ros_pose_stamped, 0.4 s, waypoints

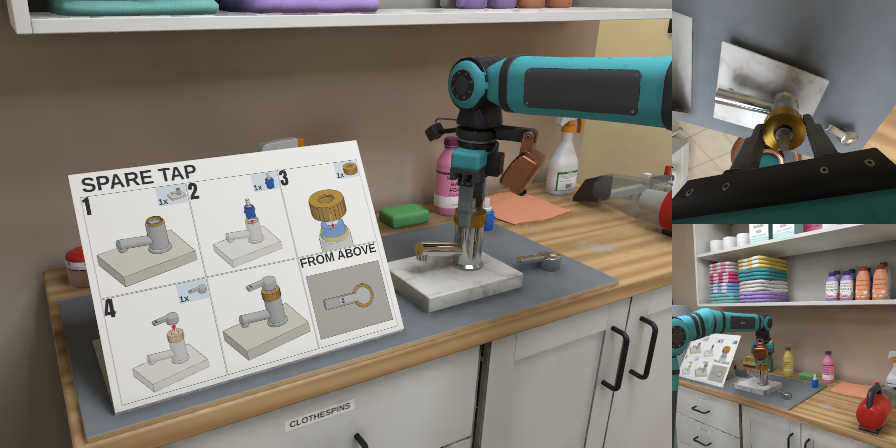R 672 122 132, 0 0 -100, 59 -81 0, 52. Base. Camera -144 729 486, 86 -37 -35, -40 -92 0
pose: {position: {x: 0.6722, y: 0.1216, z: 0.1324}, orientation: {x: -0.950, y: -0.311, z: 0.000, w: 0.002}}
gripper: {position: 0.0522}
base: {forward: 0.0000, left: 0.0000, turn_left: 0.000}

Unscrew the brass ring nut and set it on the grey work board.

pose: {position: {x: 0.6724, y: 0.1215, z: 0.1342}, orientation: {x: -0.695, y: -0.719, z: -0.001, w: -0.002}}
gripper: {position: 0.0424}
